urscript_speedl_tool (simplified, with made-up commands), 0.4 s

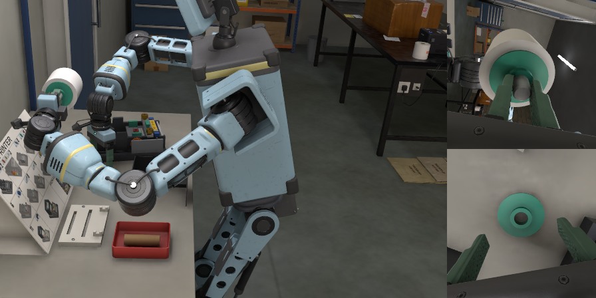R -367 887 1679, -1 100 0, -68 -1 73, 90. L -448 588 1481, -5 -11 99, 0 -99 -11, 22. Base. Camera 959, 3 44 90, 100 -7 0

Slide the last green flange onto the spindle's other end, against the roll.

right: speedl(in_tool([0.001, 0.000, 0.041, 0.02, 0.00, 0.00]), a=5)
right: rq_move(130)
left: speedl(in_tool([0.000, 0.000, 0.000, 0.00, 0.00, 0.00]), a=5)
left: rq_move(255)
set_base([0.000, 0.000, 0.000])
